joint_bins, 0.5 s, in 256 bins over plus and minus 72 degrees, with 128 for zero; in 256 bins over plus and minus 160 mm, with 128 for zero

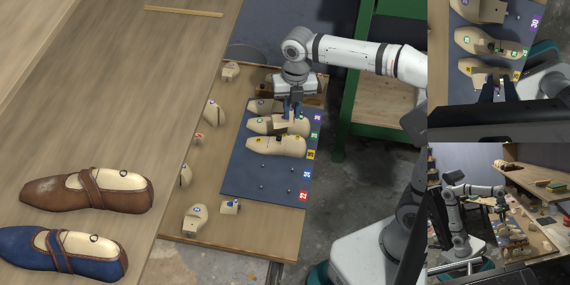R joints -33 -2 102 0 82 -125, 387 212 130, -1 -1 -100, -37 -93 2, 17. Torso joints 38. Base. Camera -676 995 1293, 64 -33 -70, -46 -89 0

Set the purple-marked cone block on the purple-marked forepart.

150 141 119 128 124 135 0 128 128 128 128
